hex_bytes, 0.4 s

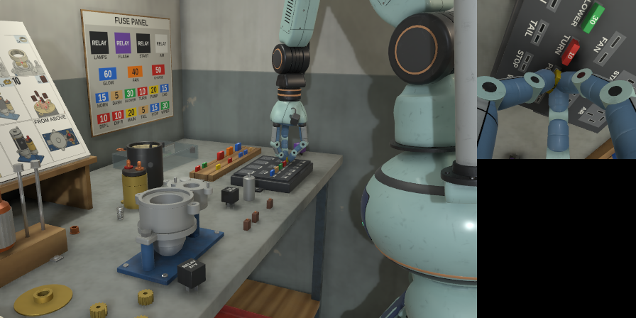R 129 280 1089, 0 100 1, -90 -1 44, 0, tips 0 -10 144, 5 5 144, -4 5 144. Base. Camera 329, 0 26 97, 100 0 0

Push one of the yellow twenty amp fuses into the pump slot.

7FB805898800800800AE2800800800800800800800800800800800800
